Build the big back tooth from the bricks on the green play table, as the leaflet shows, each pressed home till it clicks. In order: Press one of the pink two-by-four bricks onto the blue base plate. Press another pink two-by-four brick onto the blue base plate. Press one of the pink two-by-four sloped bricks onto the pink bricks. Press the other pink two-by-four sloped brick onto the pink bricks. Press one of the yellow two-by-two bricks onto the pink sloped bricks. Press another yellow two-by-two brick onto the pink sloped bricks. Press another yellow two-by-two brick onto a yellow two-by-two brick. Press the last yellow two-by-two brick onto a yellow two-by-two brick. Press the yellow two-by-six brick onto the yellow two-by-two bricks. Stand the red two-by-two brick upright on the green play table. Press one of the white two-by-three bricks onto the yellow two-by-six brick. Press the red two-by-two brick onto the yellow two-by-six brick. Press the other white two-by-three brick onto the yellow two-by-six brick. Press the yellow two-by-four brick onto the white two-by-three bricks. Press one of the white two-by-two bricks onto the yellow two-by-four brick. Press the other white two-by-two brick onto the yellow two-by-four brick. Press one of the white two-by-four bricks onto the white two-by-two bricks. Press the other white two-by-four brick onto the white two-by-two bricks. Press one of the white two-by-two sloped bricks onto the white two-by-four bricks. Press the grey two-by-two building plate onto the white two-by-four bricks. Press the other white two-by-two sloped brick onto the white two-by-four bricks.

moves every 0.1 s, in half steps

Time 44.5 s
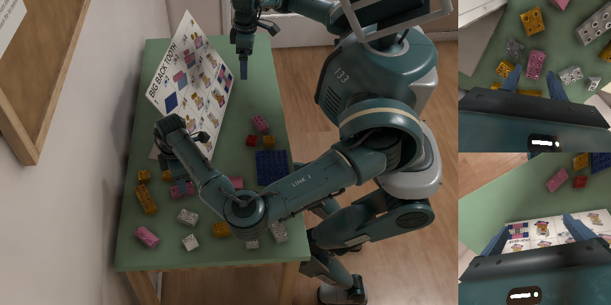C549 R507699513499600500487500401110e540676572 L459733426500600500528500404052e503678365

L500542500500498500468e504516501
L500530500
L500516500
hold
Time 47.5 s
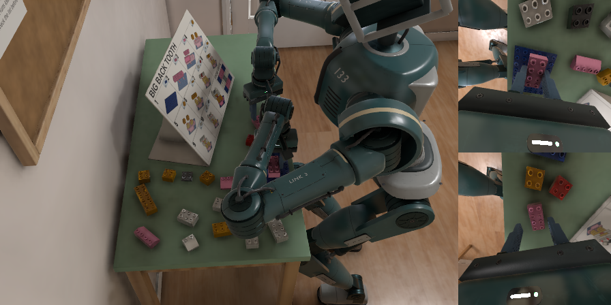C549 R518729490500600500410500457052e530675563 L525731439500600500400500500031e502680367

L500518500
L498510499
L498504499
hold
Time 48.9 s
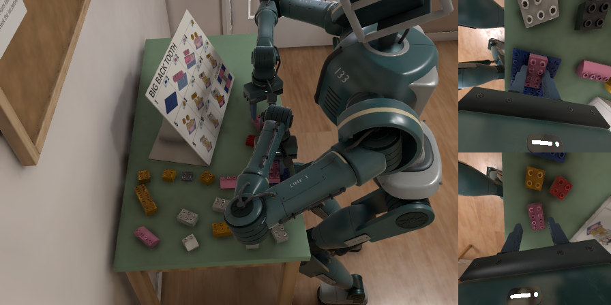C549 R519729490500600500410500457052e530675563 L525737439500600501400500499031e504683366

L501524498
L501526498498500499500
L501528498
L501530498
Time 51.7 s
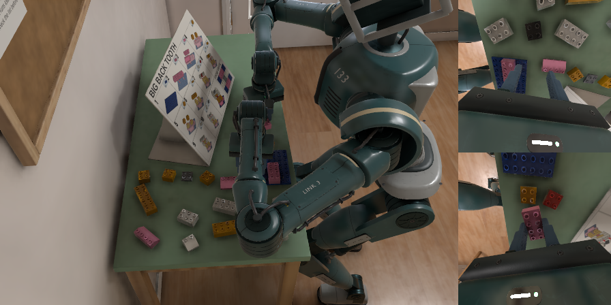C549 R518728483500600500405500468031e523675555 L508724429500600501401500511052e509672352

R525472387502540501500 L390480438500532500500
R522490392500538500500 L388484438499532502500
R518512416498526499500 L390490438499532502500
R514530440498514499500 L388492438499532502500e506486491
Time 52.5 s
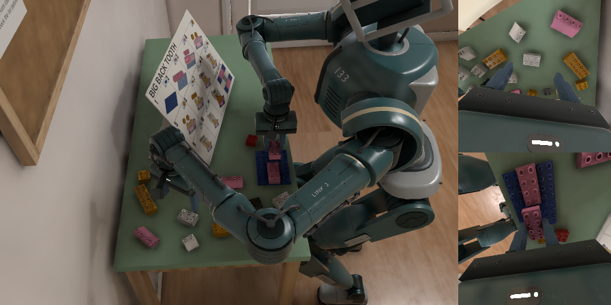C549 R525729454500600500400500497031e512679528 L462719403501600500415500553084e512668348

L400516447499522502500
L413524454498516501500
R500500500500502500500 L433534464498510501500
L453542475
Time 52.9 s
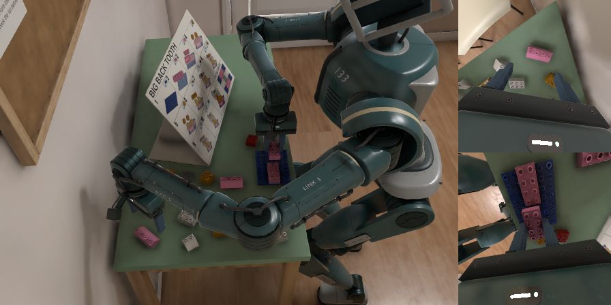C549 R525730455500600500400500498031e512679528 L441723391501600500424500565084e507670355

R500500500500500500500 L476536490
L492528498
hold
hold
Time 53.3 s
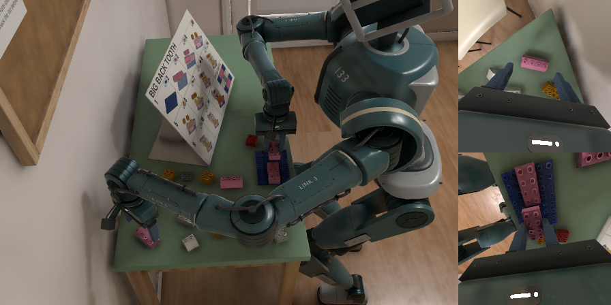C549 R525730455500600500400500498031e512679528 L438729389500600500424500565084e506672357

hold
L500502500
hold
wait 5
R496504501
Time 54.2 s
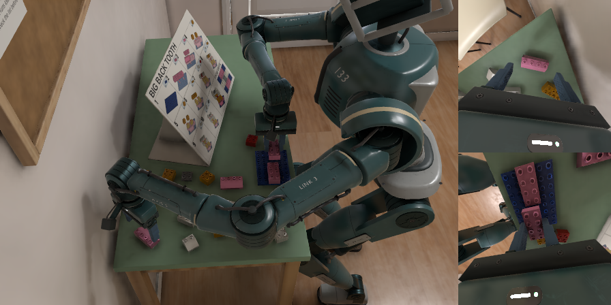C549 R525730455500600500400500498031e512679528 L438729389500600500424500565084e506672357

R493510502500502500500
R493518502
R498524501
R499524498
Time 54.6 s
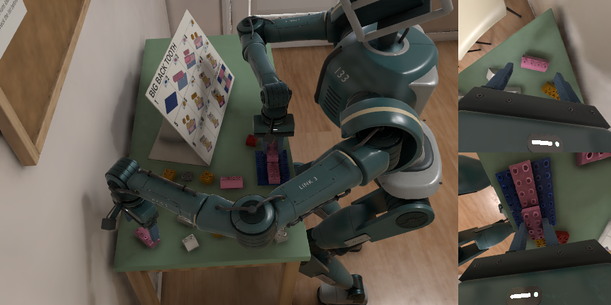C549 R524733455500600500400500499031e513681529 L438729389500600500424500565084e506672357

R501520498
R501516498
R500512500
R500510500
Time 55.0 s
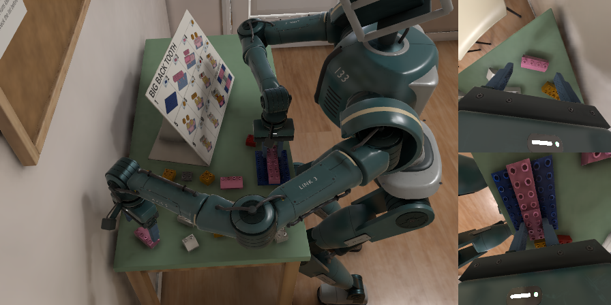C549 R524737455500600500400500499031e513683529 L438729389500600500424500565084e506672357

R500512500
R500518500 L500500500
R502524501
R501528502
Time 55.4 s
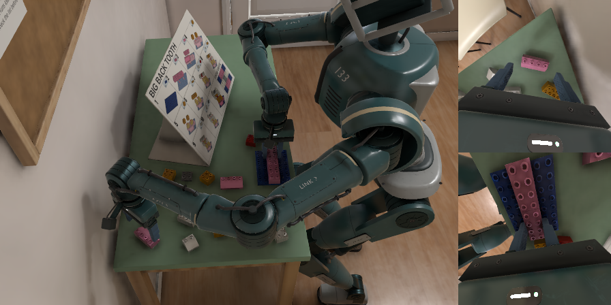C549 R524738455500600500400500499031e513683529 L438729390500600500424500565084e506672357

R501528502
hold
R501530502
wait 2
R502522501 L499524502
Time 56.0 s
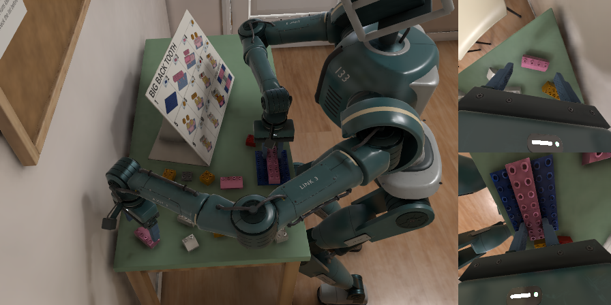C549 R524738455499600499400499499031e513683529 L438729390500600500424500565084e506672357

R502514501 L499544504
R500508500 L499554504e501516504
R500504500501500498521 L499544502500500500468e499508504
R500502500 L500530500e499510504
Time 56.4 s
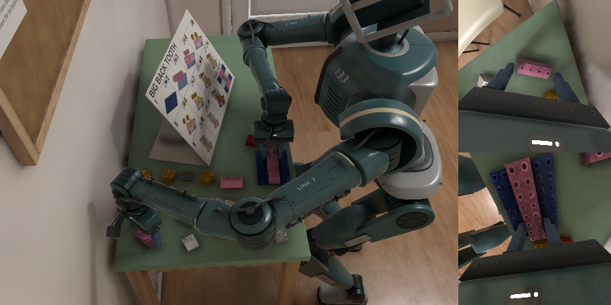C549 R524738455500600500400500499037e513684529 L438738390500600500424500565081e506675358

L500516500e502506501
hold
hold
hold
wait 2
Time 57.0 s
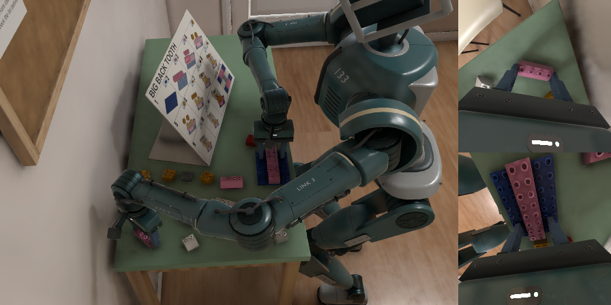C549 R524738455500600500400500499052e513684529 L438740390500600500424500565063e506676358

R500488500 L500490500
R499470504 L505476503
R493440513 L523456514500502500500
R482422528 L547448527500506500500
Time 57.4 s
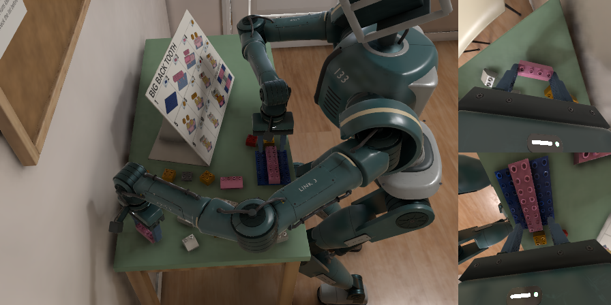C549 R523732456500600500400500499052e513680530 L440735391500600500425500566063e507674356

R465424561 L574450542500514500500
R452440591 L594460553500522500500
R444464603 L604472560501528498500
R448482598 L608480563501532498500e516488477
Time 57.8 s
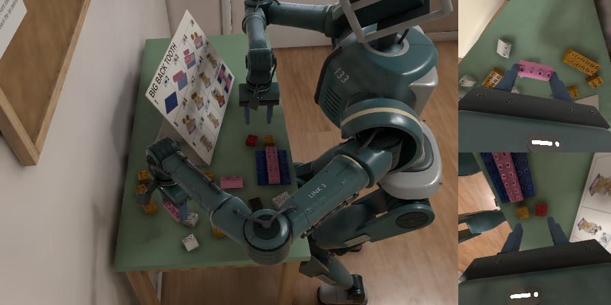C549 R513718475500600499400500499052e518672547 L461726403499600500437500578063e512671349

R454494583 L609486564501532498500
R464498567 L609488564501532498500
R476500543 L609492564501532496500
R485500527 L611496564501534498500
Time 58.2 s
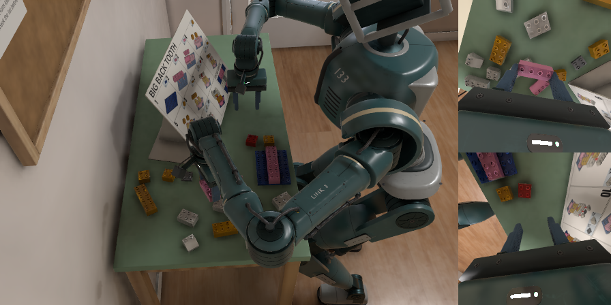C549 R506718487500600499400500499052e525671559 L484724416499600500456500590063e513670347

R493502513 L611498564501534498500
L611498566501534498500
L609500566501532498500
L611504566501530498500e462506558
